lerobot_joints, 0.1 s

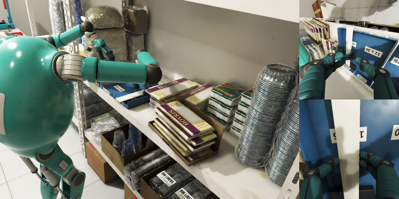R joints 70 68 -57 101 83 -86 -23, 484 -282 882, 2 1 -100, 35 94 2, 46, tips 0 -32 145, 12 31 147, -12 31 147. L joints 80 33 -41 107 83 -76 -22, 421 -101 1048, 3 -67 -74, 26 72 -64, 28, tips 0 23 146, 12 -22 147, -12 -22 147. Torso joints 464. Base. Camera -595 -968 1564, 75 43 -50, 52 -85 5
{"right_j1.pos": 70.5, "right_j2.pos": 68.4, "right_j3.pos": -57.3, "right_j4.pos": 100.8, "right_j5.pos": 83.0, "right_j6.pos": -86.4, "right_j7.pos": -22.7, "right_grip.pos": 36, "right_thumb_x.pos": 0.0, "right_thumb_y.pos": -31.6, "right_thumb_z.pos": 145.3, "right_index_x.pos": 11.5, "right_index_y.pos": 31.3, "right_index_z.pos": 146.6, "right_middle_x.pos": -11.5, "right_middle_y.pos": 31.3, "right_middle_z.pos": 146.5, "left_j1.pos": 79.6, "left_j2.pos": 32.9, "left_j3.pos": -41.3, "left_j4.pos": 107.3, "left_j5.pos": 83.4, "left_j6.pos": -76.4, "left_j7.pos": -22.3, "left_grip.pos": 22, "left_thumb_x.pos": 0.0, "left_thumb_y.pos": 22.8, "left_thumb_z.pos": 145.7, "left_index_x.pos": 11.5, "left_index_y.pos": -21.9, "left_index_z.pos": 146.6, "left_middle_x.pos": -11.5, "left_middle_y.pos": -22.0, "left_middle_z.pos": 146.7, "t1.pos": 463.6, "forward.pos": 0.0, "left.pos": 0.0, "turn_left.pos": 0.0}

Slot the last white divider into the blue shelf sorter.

{"right_j1.pos": 71.2, "right_j2.pos": 68.8, "right_j3.pos": -56.7, "right_j4.pos": 101.2, "right_j5.pos": 83.9, "right_j6.pos": -87.4, "right_j7.pos": -22.6, "right_grip.pos": 25, "right_thumb_x.pos": 0.0, "right_thumb_y.pos": -24.0, "right_thumb_z.pos": 143.5, "right_index_x.pos": 11.5, "right_index_y.pos": 24.8, "right_index_z.pos": 145.6, "right_middle_x.pos": -11.5, "right_middle_y.pos": 24.9, "right_middle_z.pos": 145.5, "left_j1.pos": 79.6, "left_j2.pos": 32.9, "left_j3.pos": -41.3, "left_j4.pos": 107.3, "left_j5.pos": 83.4, "left_j6.pos": -76.4, "left_j7.pos": -22.3, "left_grip.pos": 22, "left_thumb_x.pos": 0.0, "left_thumb_y.pos": 23.1, "left_thumb_z.pos": 145.7, "left_index_x.pos": 11.5, "left_index_y.pos": -22.2, "left_index_z.pos": 146.7, "left_middle_x.pos": -11.5, "left_middle_y.pos": -21.9, "left_middle_z.pos": 146.9, "t1.pos": 463.6, "forward.pos": 0.0, "left.pos": 0.0, "turn_left.pos": 0.0}
